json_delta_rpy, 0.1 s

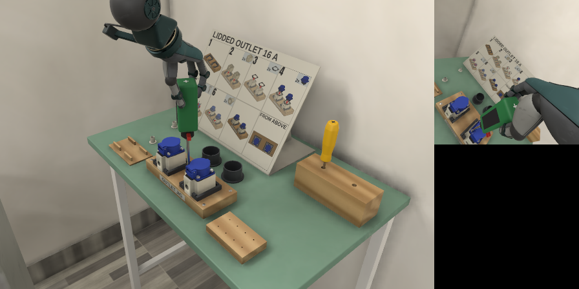R 298 -433 270, 5 -2 -100, 41 -91 4, 37, tips 1 22 122, 25 72 125, 7 76 125. Base. Camera -371 -174 608, 75 -38 -54, -44 -90 1

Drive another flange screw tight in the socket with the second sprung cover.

{"arm": {"grip": 0.23, "thumb": {"thumb_x": 1.5, "thumb_y": -0.1, "thumb_z": 0.1}, "index": {"index_x": -0.8, "index_y": -1.3, "index_z": 0.0}}}
